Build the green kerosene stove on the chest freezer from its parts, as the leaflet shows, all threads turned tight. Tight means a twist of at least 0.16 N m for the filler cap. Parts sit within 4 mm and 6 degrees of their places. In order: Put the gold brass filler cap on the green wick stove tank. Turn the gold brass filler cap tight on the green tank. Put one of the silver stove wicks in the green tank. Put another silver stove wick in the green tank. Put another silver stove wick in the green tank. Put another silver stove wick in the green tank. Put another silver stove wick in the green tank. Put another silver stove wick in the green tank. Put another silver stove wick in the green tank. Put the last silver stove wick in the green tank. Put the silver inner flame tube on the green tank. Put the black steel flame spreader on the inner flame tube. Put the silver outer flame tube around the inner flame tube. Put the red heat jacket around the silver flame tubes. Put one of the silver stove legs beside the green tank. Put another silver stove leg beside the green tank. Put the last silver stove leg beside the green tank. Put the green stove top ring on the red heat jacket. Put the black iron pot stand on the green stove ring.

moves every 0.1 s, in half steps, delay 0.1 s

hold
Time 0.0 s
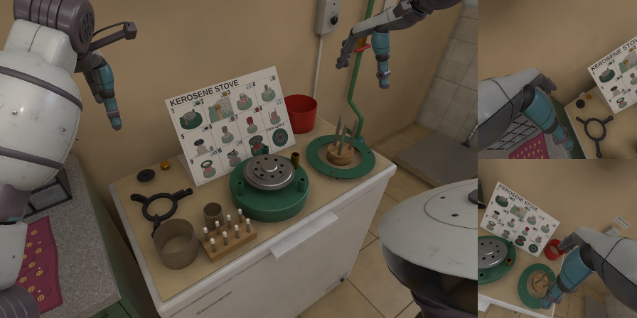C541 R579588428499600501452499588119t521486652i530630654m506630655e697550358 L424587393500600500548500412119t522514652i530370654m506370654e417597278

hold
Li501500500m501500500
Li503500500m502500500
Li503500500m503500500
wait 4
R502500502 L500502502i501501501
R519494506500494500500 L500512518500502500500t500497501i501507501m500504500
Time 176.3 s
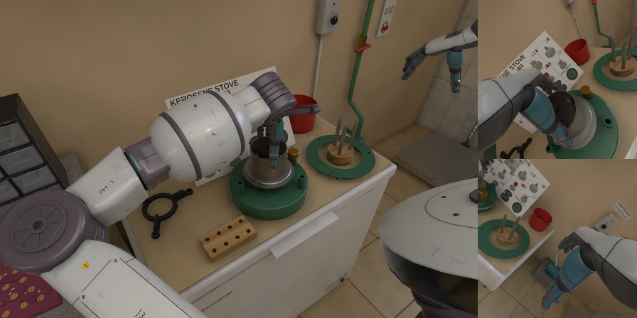C541 R646612457508599508431500572119t521486652i530630654m506630655e724622367 L517634410500600500511500401118t521512652i534373655m509373655e431593311

R467478508497494506500e473512540 Le502502500
R461472507495494511500e476494533
R452462502496492513500e472484536
R439452500494492515500e460490550
R434462503493492511500e458494550
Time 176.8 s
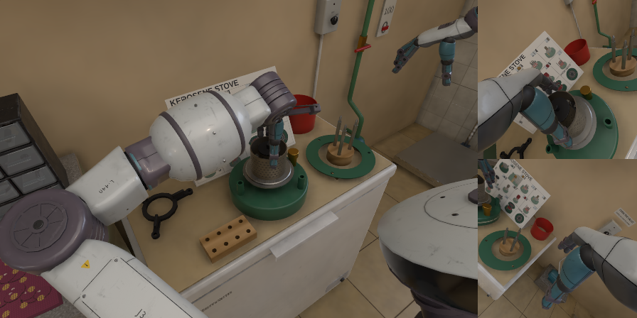C541 R638607459502600506427497569119t521486652i530630654m506630655e717626377 L518634411500600500511500401118t521512652i534373655m509373655e431593311

R434476505495492509500e461494543
R430480503495492507500e461490541
R426488504497494504500e461490539
R422498504498494502500e461488537
R418512505498494500500e464488533
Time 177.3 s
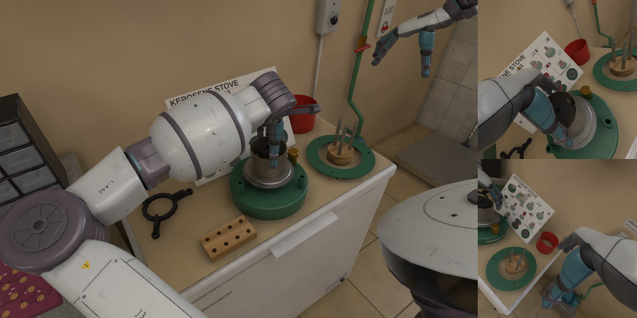C541 R619600459494600501423495564119t521486652i530630654m506630655e706623388 L518634411500600500511500401118t521512652i534373655m509373655e431593311

R418520505498496498500e467486529
R424526504500498498500e475488522
R432524503502498498500e478484517
R440524502502498498500e483484512
R446522501500498498500e483486512
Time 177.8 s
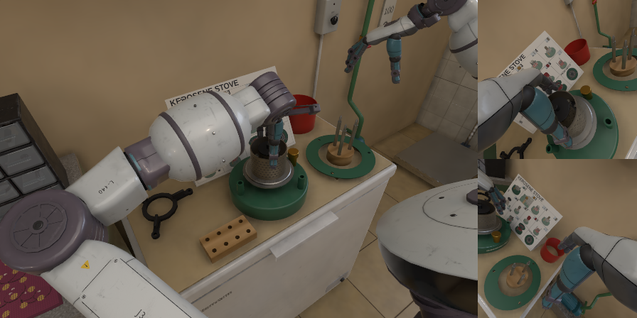C541 R600605460497600499421498561119t521486652i530630654m506630655e698620395 L517634411500600500511500401118t521512652i534373655m509373655e431593311

R452524500500498498500e483488512
R458520502502498498500e487492510
R466516498502498498500e489490508
R471512498e489490508
R478510499500498500500e493492505
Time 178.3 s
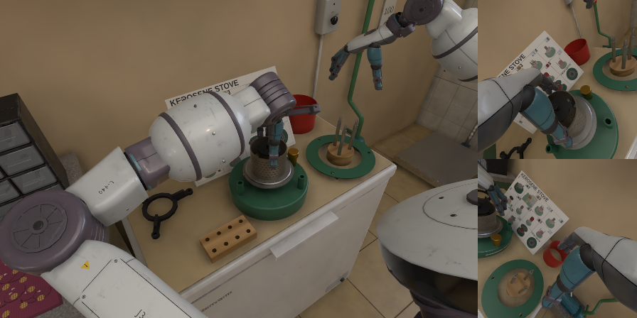C541 R589610460500600500420500560119t521486652i530630654m506630655e694617398 L517634411500600500511500401118t521512652i534373655m509373655e431593311

R484510500e496496503
R490506499
R494502499502500500500
hold
hold
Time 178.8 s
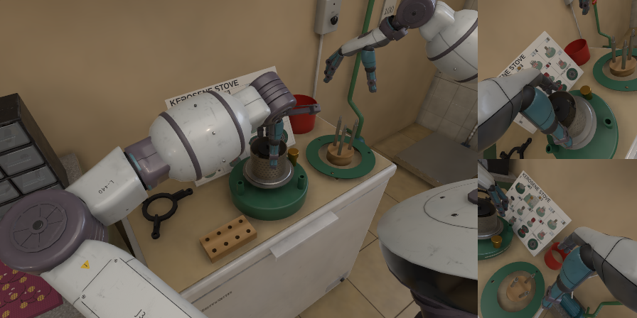C541 R585612460500600500419500559119t521486652i530630654m506630655e692616399 L517634411500600500511500401118t521512652i534373655m509373655e431593311

hold
Rt500499500i500501500
Rt500493497i500508496m500504498
Rt500483492i500517491m500514492
Rt500476485i500525484m500520486
Rt501477483i500524481m500521483
